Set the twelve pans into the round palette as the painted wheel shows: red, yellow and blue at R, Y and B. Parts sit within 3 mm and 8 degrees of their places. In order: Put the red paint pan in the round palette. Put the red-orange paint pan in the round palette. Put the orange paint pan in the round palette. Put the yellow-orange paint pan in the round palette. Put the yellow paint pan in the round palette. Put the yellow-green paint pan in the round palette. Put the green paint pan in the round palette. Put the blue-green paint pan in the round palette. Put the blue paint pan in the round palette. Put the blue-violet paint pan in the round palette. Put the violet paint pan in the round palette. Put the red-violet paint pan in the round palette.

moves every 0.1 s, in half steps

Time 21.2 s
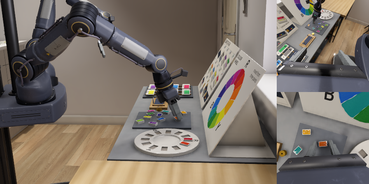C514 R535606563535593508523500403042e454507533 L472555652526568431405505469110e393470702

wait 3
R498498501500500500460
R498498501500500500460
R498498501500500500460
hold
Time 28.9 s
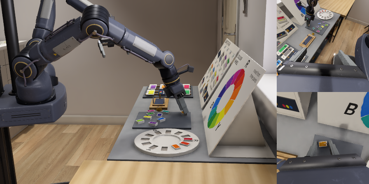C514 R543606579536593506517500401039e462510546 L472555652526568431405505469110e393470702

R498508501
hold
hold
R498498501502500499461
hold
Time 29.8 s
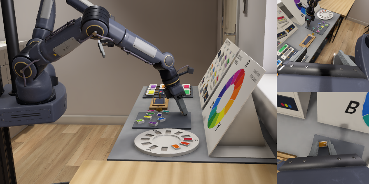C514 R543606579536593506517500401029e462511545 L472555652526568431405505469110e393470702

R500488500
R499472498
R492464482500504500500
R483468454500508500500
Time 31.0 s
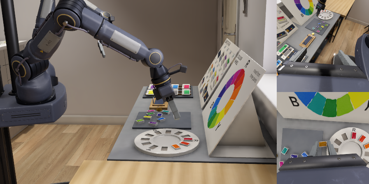C514 R531597539536593500501500400029e444501527 L472555652526568431405505469110e393470702

R466498406500510500500
R464500403500512500500
R468502405500510500500
R468504405500510500500
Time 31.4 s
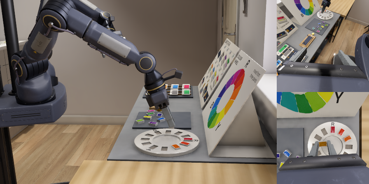C514 R524598518536593498493500400029e436502519 L472555652526568431405505469110e393470702

R466506406500510500500
R467508408500512500500
R472512424500510500500
R479518440497508499500
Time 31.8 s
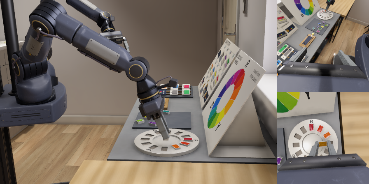C514 R518600499536593495485501401029e430505513 L472555652526568431405505469110e393470702

R487518466497506499500e501512495
R494514485e506508499
R497508499e504506500
R498502501500500500500e504502500
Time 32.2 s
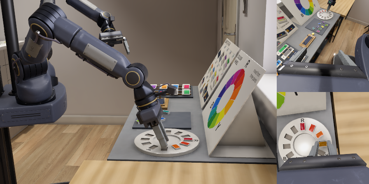C514 R517604494536593493482500402029e430507512 L472555652526568431405505469110e393470702

hold
hold
hold
R499498503
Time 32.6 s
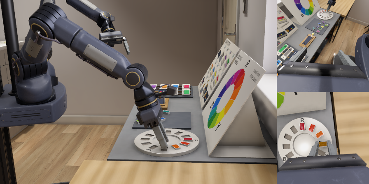C514 R517604494536593493482500402029e431507512 L472555652526568431405505469110e393470702

R498500504
R497504502
R498506501
R498508501
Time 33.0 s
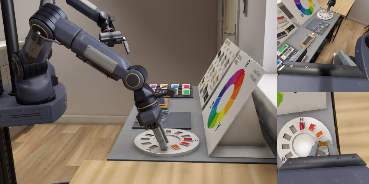C514 R517605494536593493482500402029e431508511 L472555652526568431405505469110e393470702

R498508501
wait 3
R498498501500500500510
hold
hold
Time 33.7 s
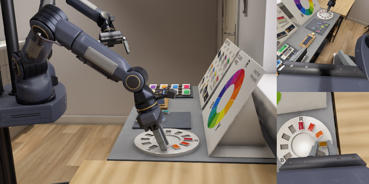C514 R517607494536593493482500402029e431508511 L472555652526568431405505469110e393470702

hold
hold
hold
R498488504500498500500
R498472504500496500500
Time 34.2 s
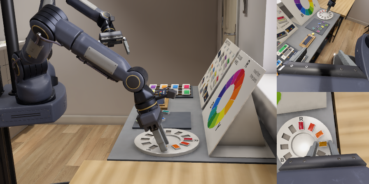C514 R517606494536593494483500401039e431508511 L472555652526568431405505469110e393470702

R497464518500486500500
R493468543500472500500
R490476566500464500500
R489480580500462500500
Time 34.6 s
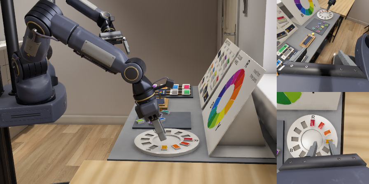C514 R515600502536593500501500400039e428504512 L472555652526568431405505469110e393470702

R487482589501462502500
R486484591501460502500
R487486589500460500500
R485488590498460501500
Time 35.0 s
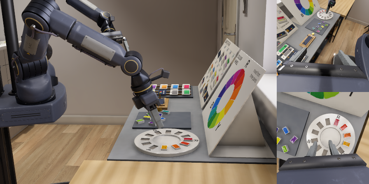C514 R513597521534594510530500405039e426501513 L472555652526568431405505469110e393470702

R486490591499460503500
R488494590501462502500
R487498593501462502500
R486498591500462500500
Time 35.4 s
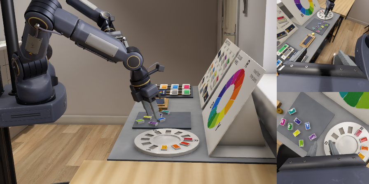C514 R510596541528594519556500417039e428501514 L472555652526568431405505469110e393470702

R486500591500460500500
R486504591501460502500e529508513
R487508586499460503500e533512513
R486510580498460501500
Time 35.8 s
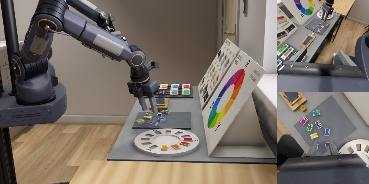C514 R507597560520594526578500438039e433502517 L472555652526568431405505469110e393470702

R488514563500464500500
R491520544500468500500
R495518524500478500500
hold
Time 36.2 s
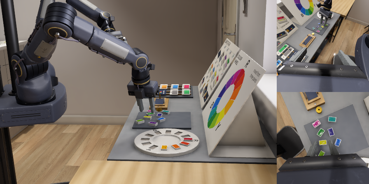C514 R505601570514595530591500458039e439507517 L472555652526568431405505469110e393470702

hold
R498498501
hold
R498506501
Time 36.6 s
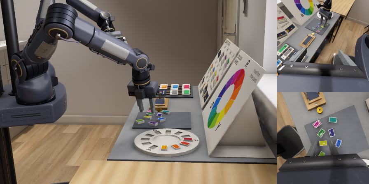C514 R505601571514594530591500458039e439508517 L472555652526568431405505469110e393470702

R498518501
R498524501
R498520501
R497514499
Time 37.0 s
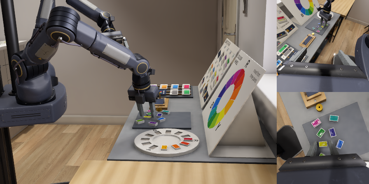C514 R505606571514594530591500458039e440510517 L472555652526568431405505469110e393470702

hold
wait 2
R498498501500500500461
hold
hold
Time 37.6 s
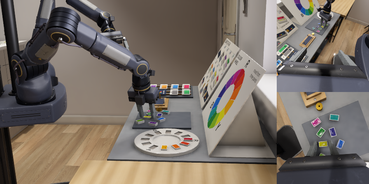C514 R505607570513594530591500458039e441511517 L472555652526568431405505469110e393470702

hold
hold
hold
R498488501
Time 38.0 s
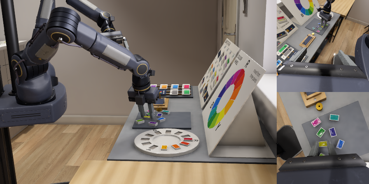C514 R505606570513594530591500458029e441511517 L472555652526568431405505469110e393470702

R499474498499502498500
R498466489499512498500
R500470477500526500500
R501478462501536502500
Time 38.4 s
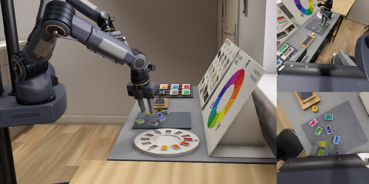C514 R506600567518594528584500446029e437506517 L472555652526568431405505469110e393470702

R500490452500538500500
R498496445500538500500
R499496447500536500500
R500494444500538500500
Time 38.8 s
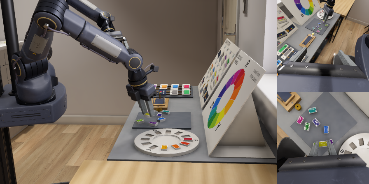C514 R506599555524595522566501425029e432501517 L472555652526568431405505469110e393470702

R501492446499538498500
R500490444497538499500
R500492444498538501500
R500492444500538500500
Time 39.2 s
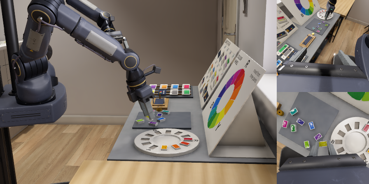C514 R507598543529595514542500409029e429497519 L472555652526568431405505469110e393470702

R499494447500538500500
R499494447499538498500
R500496444499538498500
R500496444500538500500
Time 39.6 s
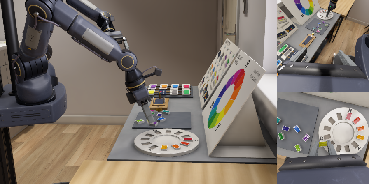C514 R507597531532594505514500401029e427494520 L472555652526568431405505469110e393470702

R500498444500538500500
R499500447500536500500
R498500445500538500500
R498500445498538501500
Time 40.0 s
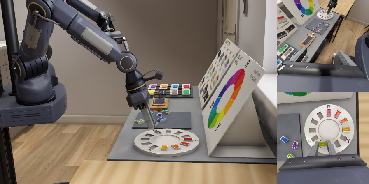C514 R508598519532595496486500401029e427493521 L472555652526568431405505469110e393470702

R499502447498538501500
R498504445499538498500
R498506445499538498500
R498504445500538500500
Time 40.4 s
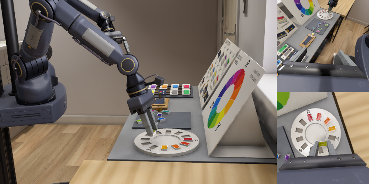C514 R508599507530595486458500409029e430494522 L472555652526568431405505469110e393470702

R500504449500538500500
R498508457498534501500
R497514467498530501500
R500516479499522498500
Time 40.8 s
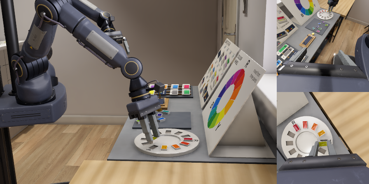C514 R508602498525595480437500422029e433496522 L472555652526568431405505469110e393470702

R499516491
R497510499
hold
hold
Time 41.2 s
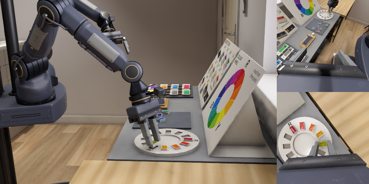C514 R508604498525594479436500424029e435497522 L472555652526568431405505469110e393470702

hold
R498498501
R497502502
R497504502
R497506502
R498508501
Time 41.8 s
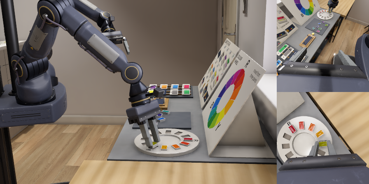C514 R508605498525594479436500424029e435498522 L472555652526568431405505469110e393470702

R498508501
R498504501
hold
hold
R498498501500500500510
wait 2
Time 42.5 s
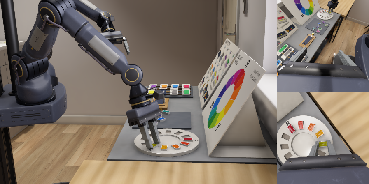C514 R508607498525594479436500424029e436498522 L472555652526568431405505469110e393470702

hold
hold
R498498501
R498488501500498500500
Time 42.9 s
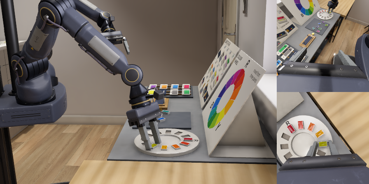C514 R508607498525594479436500423039e436499522 L472555652526568431405505469110e393470702

R498472504500496500500
R497464515500488500500
R493468536500474500500
R489476553500466500500
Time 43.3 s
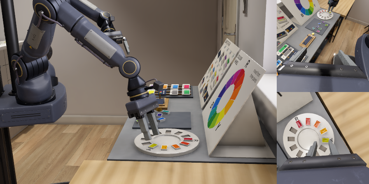C514 R507600503528595482447500415039e432495522 L472555652526568431405505469110e393470702

R489480564500464500500
R489484573501462502500
R489484573501462502500
R488486574500462500500
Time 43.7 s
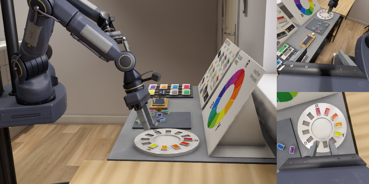C514 R505597518531595491473500404039e428491524 L472555652526568431405505469110e393470702

R488488574500462500500
R488492574500464500500
R488494574502464499500
R488496574503462501500
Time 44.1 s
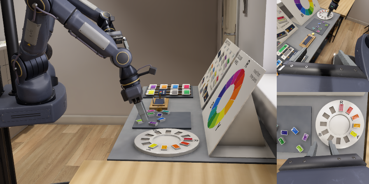C514 R502596534532595500501500400039e425488525 L472555652526568431405505469110e393470702

R487500573501462502500
R488504574500462500500
R489504573500462500500
R488506572500464500500
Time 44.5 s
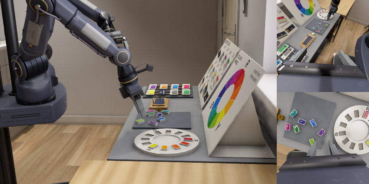C514 R500596550530595509529500404039e426489525 L472555652526568431405505469110e393470702

R489510564500464500500e517508502
R491514552500464500500
R492520535501470502500
R493518520501478502500
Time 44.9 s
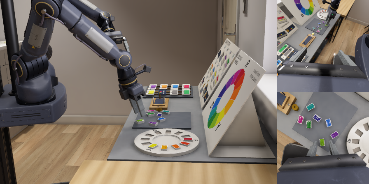C514 R498600560527595516551500414039e430492524 L472555652526568431405505469110e393470702

R496508509
hold
R498498501
hold
R500506500500500500492
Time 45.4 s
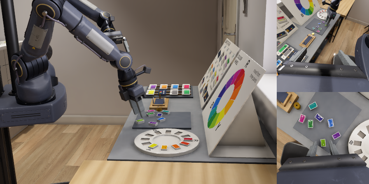C514 R498601560526595517553500415039e431493524 L472555652526568431405505469110e393470702

R498518501
R498524501
R498522501
R498514501
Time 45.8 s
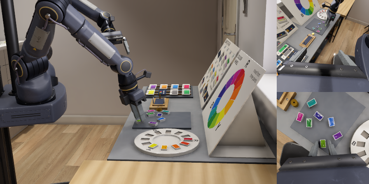C514 R498606560526595517553500415031e433495523 L472555652526568431405505469110e393470702

hold
hold
hold
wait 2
R497498499499500498469
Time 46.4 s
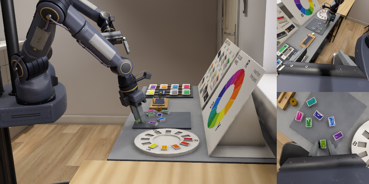C514 R498606560526595517553500415031e434496523 L472555652526568431405505469110e393470702

hold
R498498501500500500500
hold
hold
hold
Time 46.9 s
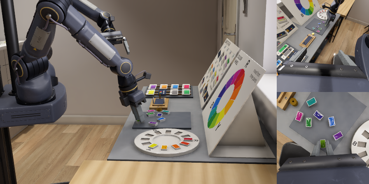C514 R498606560526595517553500415018e434495523 L472555652526568431405505469110e393470702

R497490499
R499474498
R501464481500504500500
R502468455500508500500
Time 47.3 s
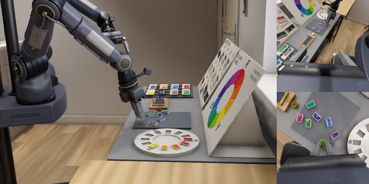C514 R498601557527595516551500414018e431493523 L472555652526568431405505469110e393470702

R504474431500510500500
R506480415500508500500
R506486406500508500500
R505492405500510500500
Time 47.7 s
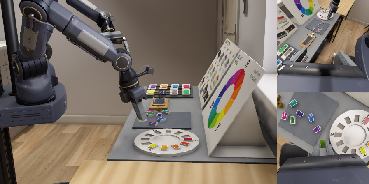C514 R500598538528595514545500411018e423494518 L472555652526568431405505469110e393470702

R506496406500510500500
R507498404499510498500
R507504404499510498500
R505510409500510500500
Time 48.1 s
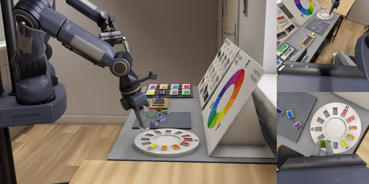C514 R502598518529595513539500408018e419499512 L472555652526568431405505469110e393470702

R504514424500508500500
R503520438499508498500
R501522462497506499500
R499518487
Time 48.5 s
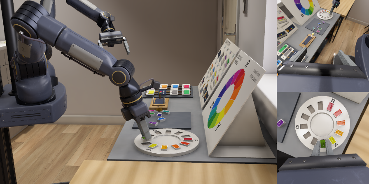C514 R503603506529595511534500406018e419505507 L472555652526568431405505469110e393470702

R499510498
hold
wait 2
R497498502
R497502502
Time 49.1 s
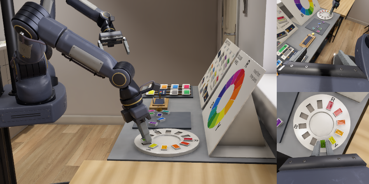C514 R503604506529595510534500406018e420506507 L472555652526568431405505469110e393470702

R496504500
R498506501
R498506501
R498506501
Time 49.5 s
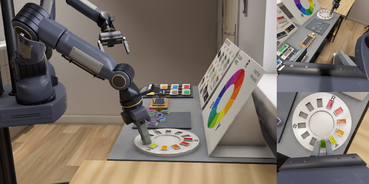C514 R503606506529595510534500406018e420507506 L472555652526568431405505469110e393470702

R498504501
hold
hold
R498500501500500500510
R498500501500500500508
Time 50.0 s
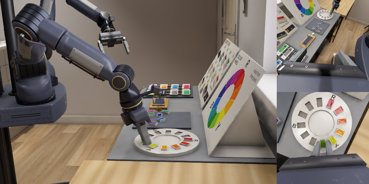C514 R503606506529595510534500406018e420507506 L472555652526568431405505469110e393470702

hold
hold
R498488504
R499472505
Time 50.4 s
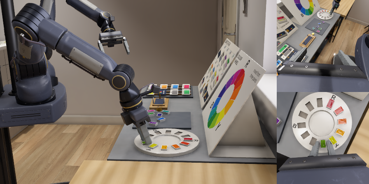C514 R502605506529595511534500406026e420507506 L472555652526568431405505469110e393470702

R500464521500498500500
R503466545
R504472571500498500500
R507476588500498500500
